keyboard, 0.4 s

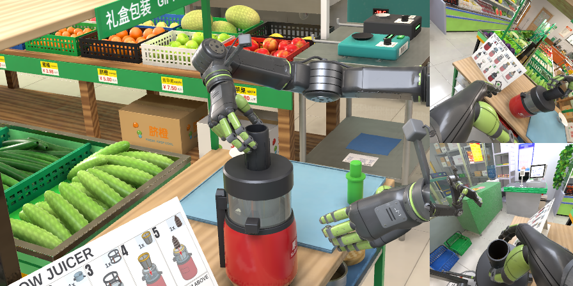R 50 561 1310, 60 75 -26, -39 -1 -92, 63, tips 15 8 124, 24 86 125, 6 85 125, -10 40 66, -22 39 59. L 202 559 990, -8 45 89, 91 -32 24, 96, tips 15 12 123, 21 -106 124, 4 -106 125, -13 -107 122, -28 -104 102. Base. Camera 905, -2 40 92, 100 6 0

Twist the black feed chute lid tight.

R> q1 L> w1
